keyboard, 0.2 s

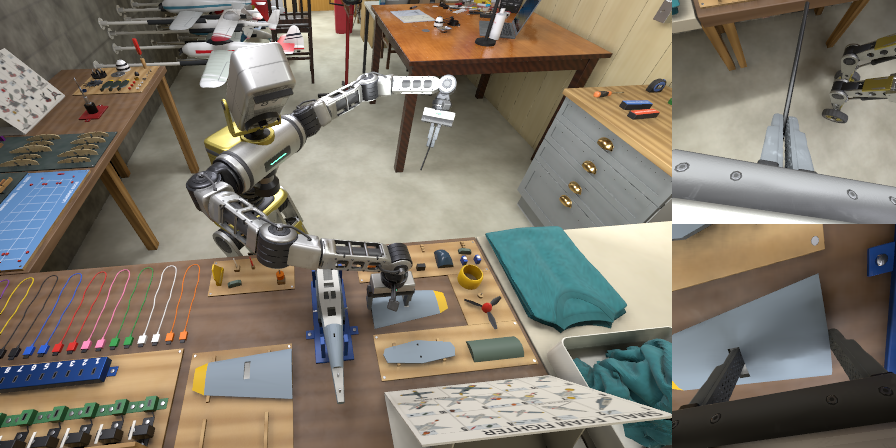R 150 835 480, 0 100 0, -100 0 -10, 97. L 356 675 1057, -21 84 -50, -92 0 38, 5. Base. Camera 851, 0 72 69, 100 0 0

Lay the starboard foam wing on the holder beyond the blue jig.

R> z10 L> x5
